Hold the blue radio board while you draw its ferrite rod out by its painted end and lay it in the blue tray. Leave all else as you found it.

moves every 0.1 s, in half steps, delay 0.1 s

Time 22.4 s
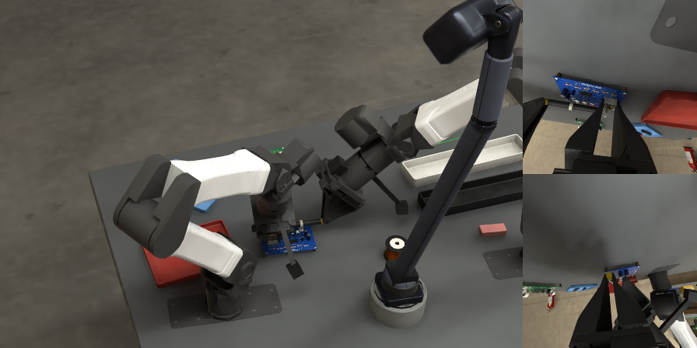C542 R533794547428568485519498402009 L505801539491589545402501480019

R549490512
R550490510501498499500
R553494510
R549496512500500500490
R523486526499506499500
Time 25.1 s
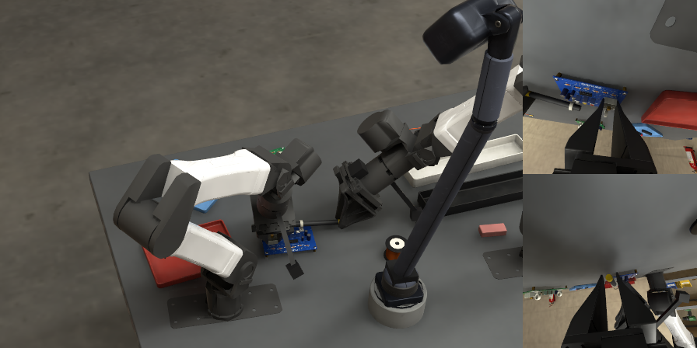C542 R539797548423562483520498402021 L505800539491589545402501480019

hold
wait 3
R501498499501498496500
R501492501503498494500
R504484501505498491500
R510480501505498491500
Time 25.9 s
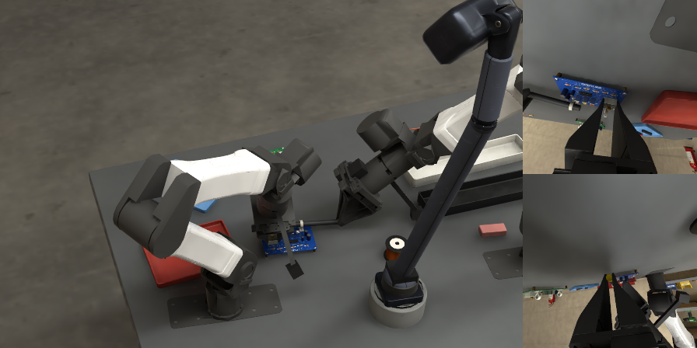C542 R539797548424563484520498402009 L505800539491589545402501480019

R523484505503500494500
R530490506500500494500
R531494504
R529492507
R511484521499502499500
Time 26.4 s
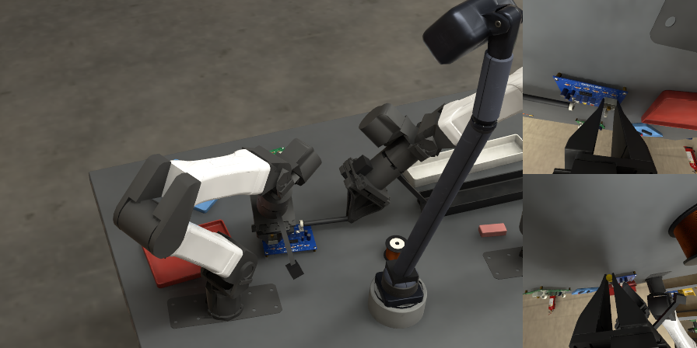C542 R545795549429569485519498402009 L505800539491589545402501480019

R486472536497506497500
R453458552497516497500
R425452565496524499500
R400456563494530497500
R388464558493532496500
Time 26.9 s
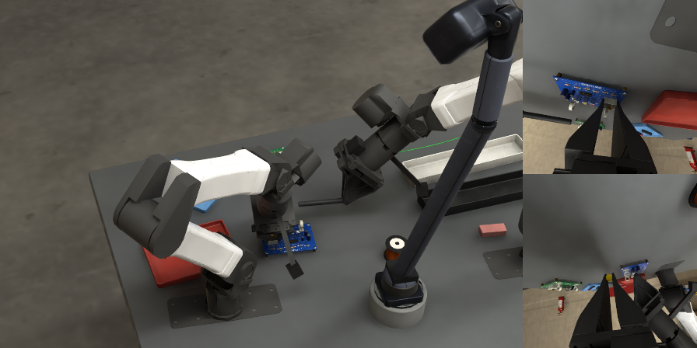C542 R540789558430570490510496401009 L505800539491589545402501480019

R381474554491534498500
R379482547490536499500
R377492537492538500500
R377502529492538500500
R378510519490534502500
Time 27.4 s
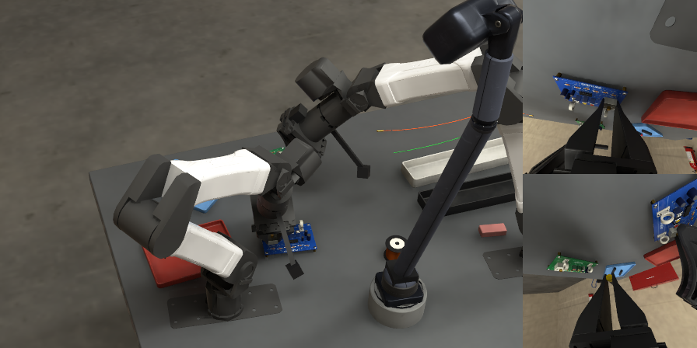C542 R512783571430571506481489402009 L505800539491589545402501480019

R379516512490532505500
R390522500490530505500
R406524488493524505500
R421526480494518503500
R438528476496512502500
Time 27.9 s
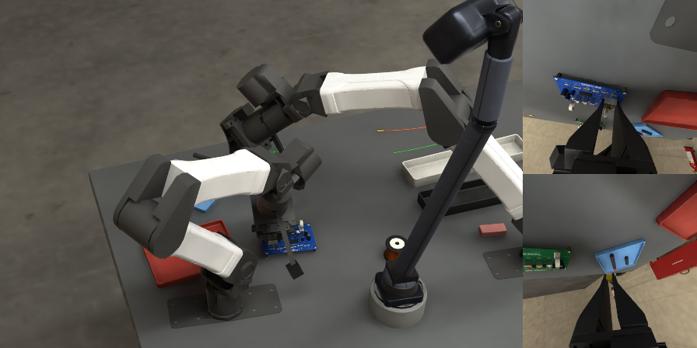C542 R487785574430569518458482411009 L505800539491589545402501480019

R456524480497508500500
R472520483
R484512488499502501500
R488508492
hold
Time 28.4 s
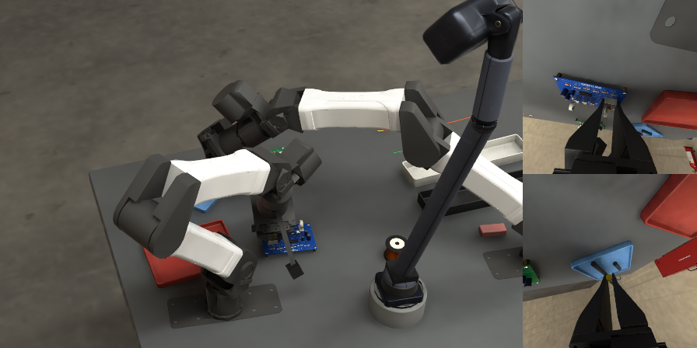C542 R476790570431568522452479415009 L505800539491589545402501480019

hold
hold
R494510497500502500500 L500500500500500500512
R494516497500502497500 L500498500
R493522499 L499486499
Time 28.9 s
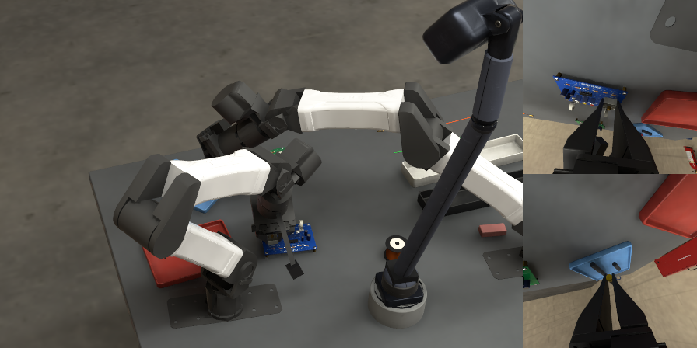C542 R475790570431568522452479415009 L505800539492589545402501480031

R490524499499502499500 L498470496503500500500
R490524499499502499500 L505446491
R490522499 L513426482503500500500
R493520499501502499500 L515412468501500501500
R493516499 L511412456
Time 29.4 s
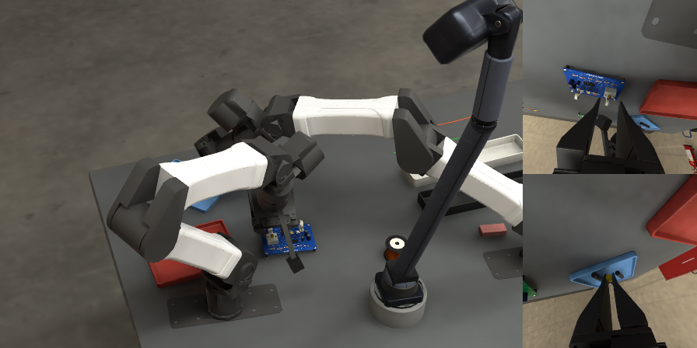C542 R475795570433570522451479415009 L505792536491588546402501481031

R493512499500502500500 L502424456501498501500
L498444466503498503500
L499466480
L500484492
L500492497501498499500
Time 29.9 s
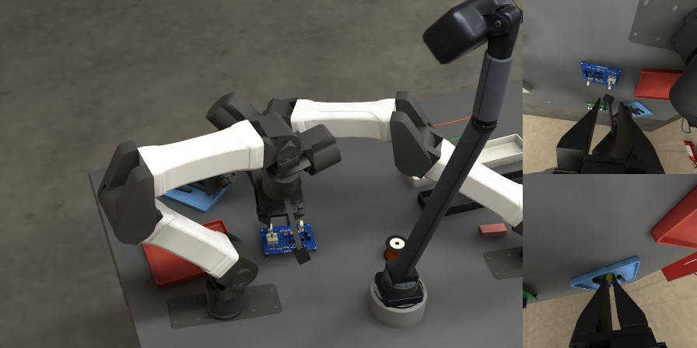C542 R474797570433571523450480416009 L506777528490588547402499481031

R496506499 L501496501
hold
hold
R496506499500502500510
R496506499500502500507
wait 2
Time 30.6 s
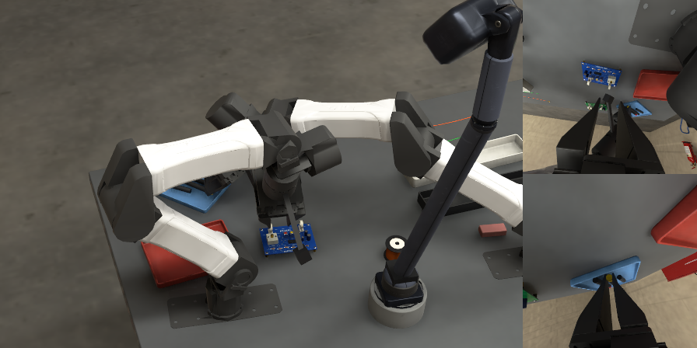C542 R474797570434571523450480416009 L506777527490588547402499481031

hold
hold
R497500497
R499480499500500503500
R503458500502500504500
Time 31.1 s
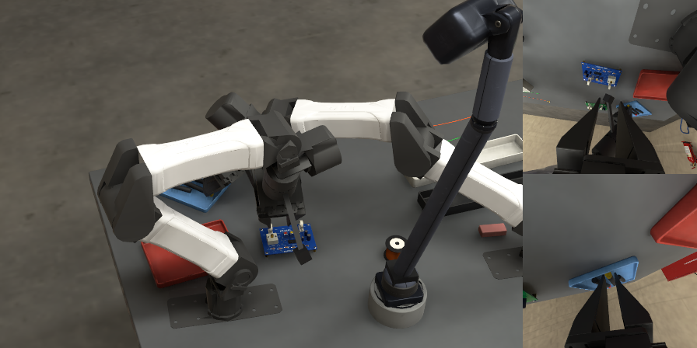C542 R474797570433571523450480416016 L506777527490588547402499481031

R510436498
R520418502
R534406504500500503500
R546400509500498503500
R550410513
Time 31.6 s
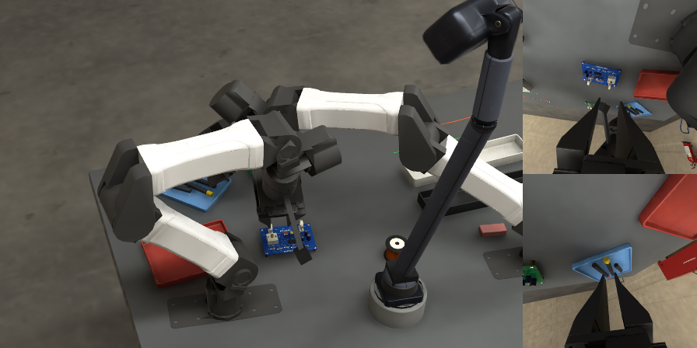C542 R478787571434571523449480416016 L506777527490588547402499481031

R545430513
R530462508
hold
hold
R508494500500500500500
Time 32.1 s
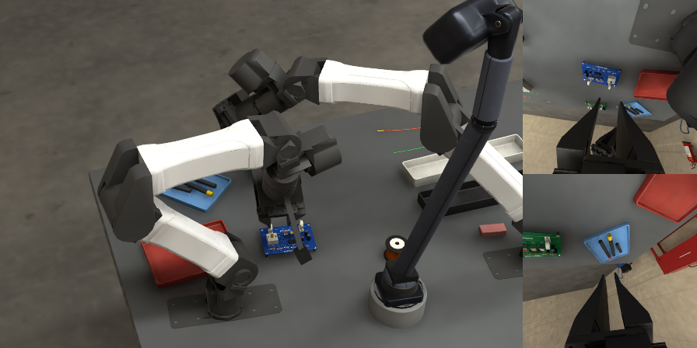C542 R485774573432570523450479416016 L506777527490588547402499481031

hold
hold
R501488501
hold
hold
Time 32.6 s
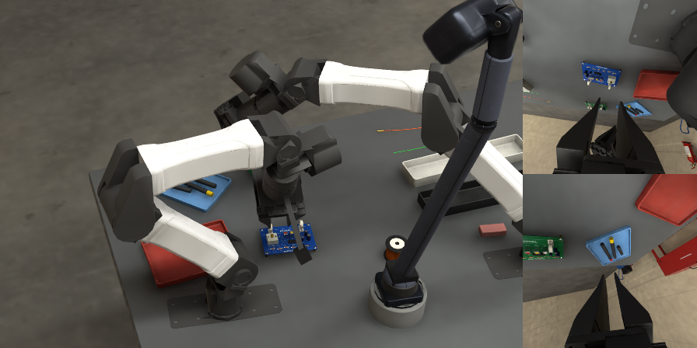C542 R486775572433571523450480416016 L506777527490588547402499481031

hold
hold
hold
hold
hold
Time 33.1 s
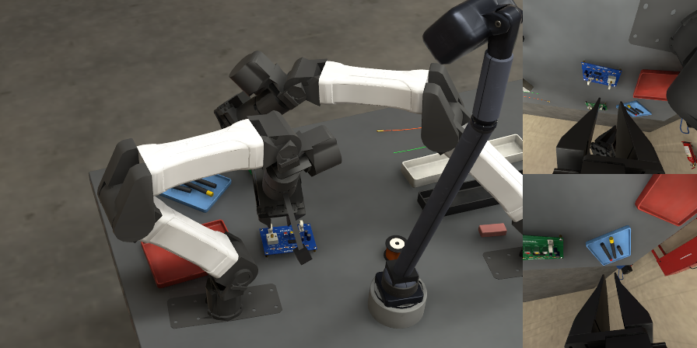C542 R486775572433571523450480416016 L506777527490588547402499481031

done
